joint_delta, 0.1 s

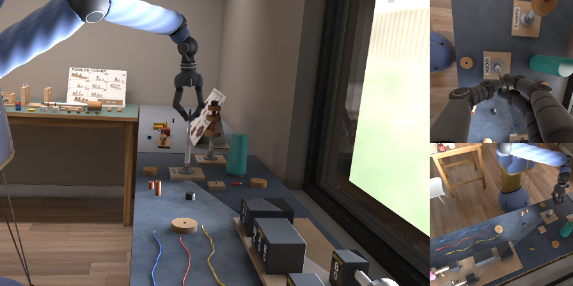R joints 127 19 -117 84 -74 32 154, 870 -64 243, 10 5 -99, 100 -2 10, 0, tips 0 -13 176, 15 12 178, -15 3 174. Torso joints 507. Base. Camera 685 -1747 529, 17 96 -22, 99 -15 7

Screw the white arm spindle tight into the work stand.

R506497478488527536253511t500493500i500505499m500511503 B500500500
